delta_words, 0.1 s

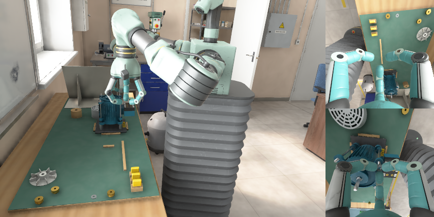R -209 377 1193, 0 100 1, 97 0 -23, 12, tips 0 -15 132, 12 7 132, -12 6 132. L -105 259 704, 0 100 0, -80 0 -60, 28, tips 0 22 132, 19 -11 132, -19 -11 132. Base. Camera 576, 2 36 93, 100 -6 0

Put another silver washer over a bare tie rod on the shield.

R left 1 down 3 tipaway 0 close 12t500503498i496497497m504498497 L right 0 tipaway 0 open 1i500500500m500500500 B500500500
